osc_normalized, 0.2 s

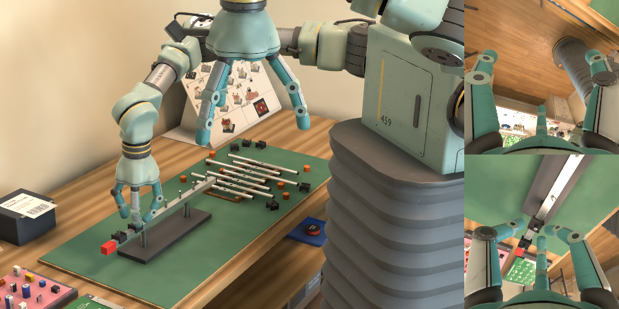R 531 -308 114, 0 0 -100, -58 82 0, 29, tips 0 -40 147, 12 7 147, -12 7 147. L 526 227 534, 0 0 -100, 0 -100 0, 142, tips 0 82 147, 71 -41 147, -71 -41 147. Base. Camera 911 1122 906, -35 -85 -40, -92 38 1

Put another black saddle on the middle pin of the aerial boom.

[-0.098, -0.108, 0.166, 0.000, -0.002, 0.122, 0.60, 0.000, 0.000, 0.000, 0.000, 0.000, 0.000, 0.000, 0.000, 0.000, 0.000, 0.000, 0.000, 0.000, 0.000, 0.000, -1.00, 0.000, 0.000, 0.000, 0.000, 0.000, 0.000, 0.000, 0.000, 0.000, 0.000, 0.000, 0.000]
